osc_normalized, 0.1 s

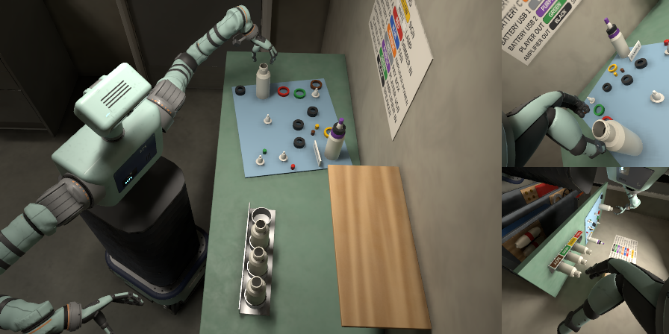R 405 -376 247, 84 9 -53, -10 99 0, 81, tips 13 -10 103, 18 89 104, 3 90 105. L 182 665 207, 0 0 -100, -90 -44 0, 52, tips 13 -6 105, 20 -71 105, 5 -72 105. Base. Camera 792 -420 1306, -29 47 -83, 85 53 0

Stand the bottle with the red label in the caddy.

[0.000, 0.000, 0.000, 0.000, 0.000, 0.000, -1.00, 0.000, 0.000, 0.000, 0.000, 0.000, 0.000, 0.000, 0.000, 0.000, 0.004, -0.006, -0.038, 0.000, 0.000, 0.000, -0.29, 0.000, 0.000, 0.000, 0.000, 0.000, 0.000, 0.000, 0.000, 0.000, 0.000, 0.000, 0.000]
